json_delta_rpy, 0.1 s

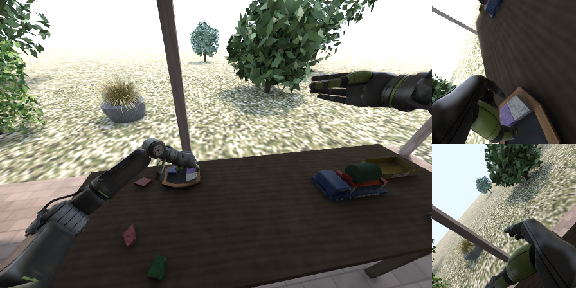R 534 -200 479, 40 90 -15, 91 -42 -8, 96, tips 15 -12 123, 21 106 124, 4 106 125, -13 107 122, -28 104 102. L 571 195 67, 31 10 -94, -29 96 0, 38, tips 15 -10 124, 15 -83 125, 7 -44 74, -10 -40 66, -21 -39 60. Base. Camera 109 10 566, 81 10 -58, 12 -99 0

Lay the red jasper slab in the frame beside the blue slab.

{"left": {"position": {"x": -2.2, "y": 13.9, "z": 0.6}, "rotation": {"roll": -0.9, "pitch": 2.1, "yaw": 3.3}}}
